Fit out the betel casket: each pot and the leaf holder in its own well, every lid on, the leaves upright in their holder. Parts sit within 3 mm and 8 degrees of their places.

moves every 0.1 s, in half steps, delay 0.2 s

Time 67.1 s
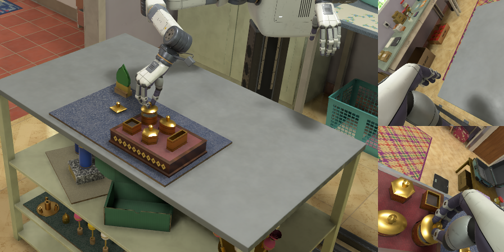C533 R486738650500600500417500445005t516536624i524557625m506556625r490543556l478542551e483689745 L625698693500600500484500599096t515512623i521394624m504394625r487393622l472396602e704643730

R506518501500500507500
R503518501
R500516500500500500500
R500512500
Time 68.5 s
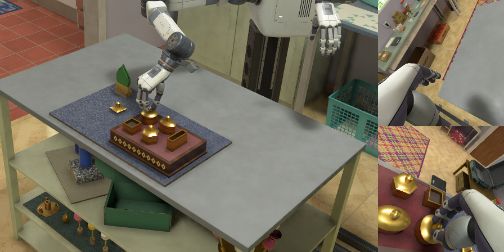C533 R487742651496600499417496445008t516535625i525558625m506556626r490543556l478542551e484690744 L625698693500600500484500599096t515512623i521394624m504394625r487393622l472396602e704643730

R472460531500496500500t500493500i499508500m500509500r500498506l500498505
R449476558502492499500i499502500m500503500r500499504l500499503
R432492573501490497500i500499500r500500503l501497504
R430504577501490497500r500500502l501499503
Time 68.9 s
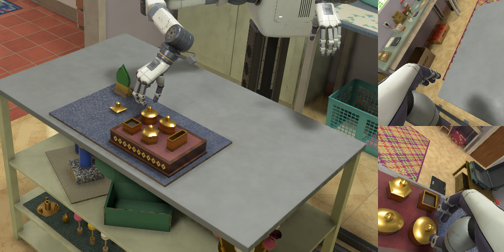C533 R485736653496600500417496444031t516524624i524570625m506570625r490540559l478541554e482688748 L625698693500600500484500599096t515512623i521394624m504394625r487393622l472396602e704643730

R432514576501492497500r500500502l501499503
R435524574501492497500r500500502
R438536567501490497500r500500502l500500501
R444550561501490497500r500500502e498482560
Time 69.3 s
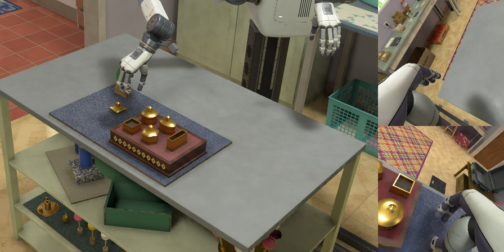C533 R470736669498600500421498438031t515524624i524569625m506570625r490540563l479539558e477681767 L625698693500600500484500599096t515512623i521394624m504394625r487393622l472396602e704643730

R459558544499492498500
R475556528499494498500
R487546513
R496532505
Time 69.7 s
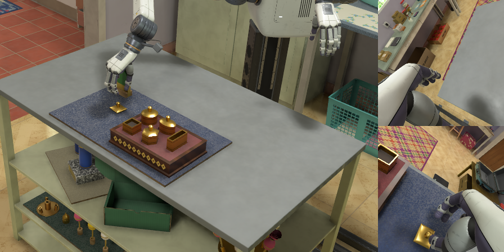C533 R460746681500600500426499433031t515524624i524569625m506570625r490540566l478539559e476677779 L625698693500600500484500599096t515512623i521394624m504394625r487393622l472396602e704643730

R500516500
R500506500
hold
hold
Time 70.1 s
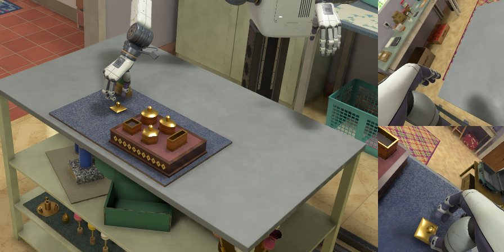C533 R458753683500600500427500432031t515524624i524569625m506570625r490540566l478539559e476677779 L625698693500600500484500599096t515512623i521394624m504394625r487393622l472396602e704643730

R500512500t500505500i500496500m500495500
R500526500
R500528500t499505500i500496500m500495500
R500524500500498500500t499504500i500496500m500495500
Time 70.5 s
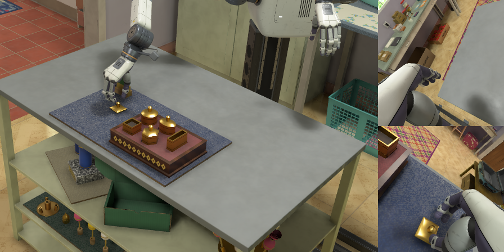C533 R458755683500600500427500432026t516526624i524567625m506568625r490540566l478539559e476677778 L625698693500600500484500599096t515512623i521394624m504394625r487393622l472396602e704643730

R500518500t500504500i500496500m500495500
R500512500500500500500t500504500i500496500m500495500
Rt500504500i500495500m500495500
Rt500504500i500495500m500495500
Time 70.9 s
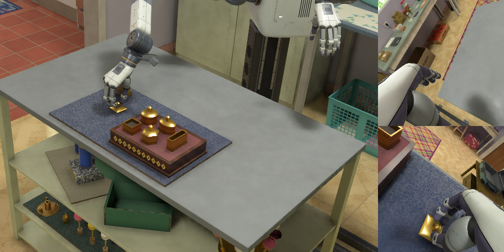C533 R458760683500600500427500431015t515532624i524562625m506561625r490540566l478539559e476678777 L625698693500600500484500599096t515512623i521394624m504394625r487393622l472396602e704643730

Rt500505500i500495500m500495500
Rt500500499i500499500m500495500
Rt501506498i499498499m500498499
Rt501513496i498495498m500496497r500500498l501501498
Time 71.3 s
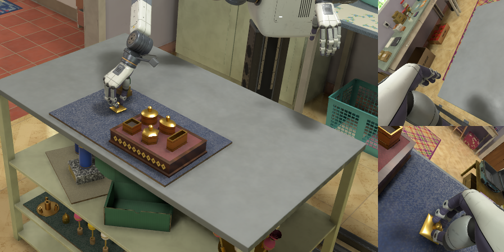C533 R458760683500600500427500432008t515534625i524558626m506557626r490540566l478539559e476678776 L625698693500600500484500599096t515512623i521394624m504394625r487393622l472396602e704643730

R500494500t501514496r500500497
R502476499l501501497
R503456493500498500500i499493497m499494497r500500497
R507434477500496500500r500500497l500500498
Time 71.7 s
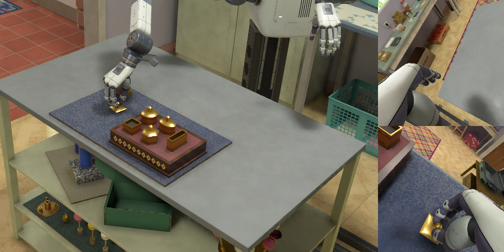C533 R458759683500600500427500432007t515536624i524558625m507556625r490540564l479540557e476678776 L625698693500600500484500599096t515512623i521394624m504394625r487393622l472396602e704643730

R514418458500494500500t501512496i499493498l500500498
R521422432500494500500t501513496r500500497l500500498
R528440414500494500500t501515495i498492498m500493497l500501498
R534458401500494500500t501516494i498491497r500501497l500501498
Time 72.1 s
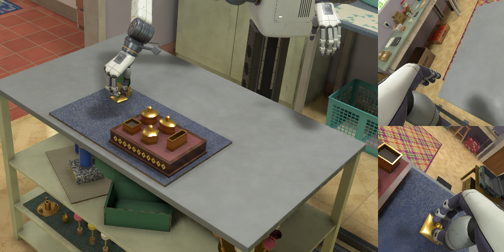C533 R459747678500600500429500430006t515536624i524558625m506556625r490540561l479540555e476677777 L625698693500600500484500599096t515512623i521394624m504394625r487393622l472396602e704643730

R534472396500494500500l500501498
R535482393500494500500l500501498
R534490396500494500500r500501499e531528398
R533496406e534518408
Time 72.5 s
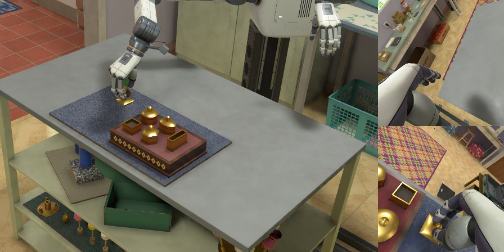C533 R467736656500600500432500426006t515537624i524558626m506556625r490541557l478541552e478684761 L625698693500600500484500599096t515512623i521394624m504394625r487393622l472396602e704643730

R527502422498496501500
R518512449r499501499
R509518473498498501500
R501514490
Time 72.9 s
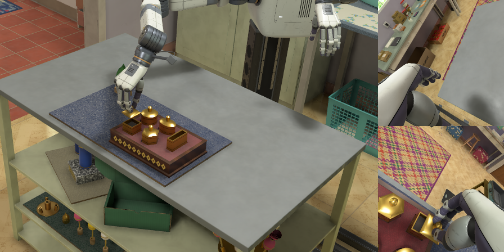C533 R473736638500600500435501424005t515537624i524558626m506556625r490542557l478542551e485689741 L625698693500600500484500599096t515512623i521394624m504394625r487393622l472396602e704643730

hold
hold
hold
R501506502499494498500
R499514503498490497500
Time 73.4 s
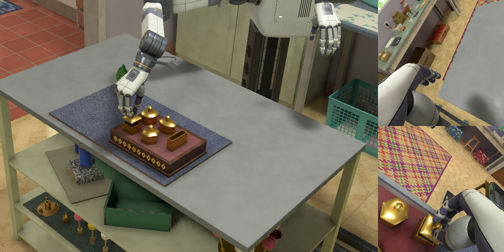C533 R473738635500600500435500424005t515537624i524558626m506556625r490542556l478542551e487690738 L625698693500600500484500599096t515512623i521394624m504394625r487393622l472396602e704643730

R499518503498492497500
R500518500
R500514500
R500512500
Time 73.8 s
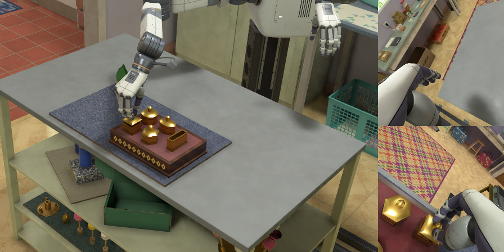C533 R473741636502600499439500421005t515537624i524558626m506556625r490542556l478542551e486690739 L625698693500600500484500599096t515512623i521394624m504394625r487393622l472396602e704643730

hold
hold
hold
Rt500512496i499493497m500495497r500501500
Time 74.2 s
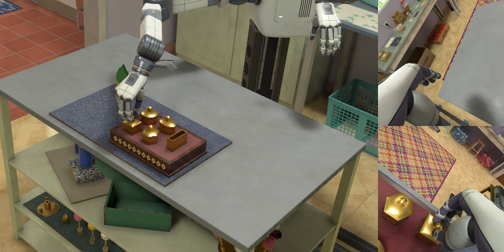C533 R474743636502600499439500421005t515536624i524558625m506556625r490542556l478542551e486691739 L625698693500600500484500599096t515512623i521394624m504394625r487393622l472396602e704643730

R500502500t500504499i500498499m500498499
R500500500t500499500i500501500m500501500r500499500
R500492500t500497500i500503500m500503500r500499500
R500470500t500495500i500505500m500505500
R499448506501500502500t500483500i500515500m500515500r500500503l501498502
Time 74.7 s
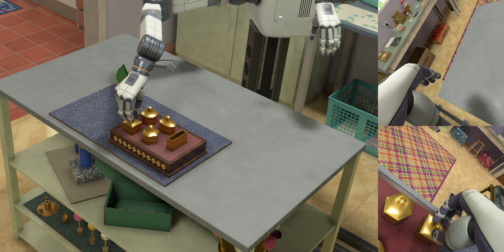C533 R473742636502600499439500421008t515534624i524559625m506557625r490542556l478542551e486691739 L625698693500600500484500599096t515512623i521394624m504394625r487393622l472396602e704643730

R495436534504502507500t500486500i499515500m500517500r500499504l501498505
R490438567508502509500m500512500r500499507l500499504
R485456592509502511500i500504500l500499503
R480480604509502511500r500500504
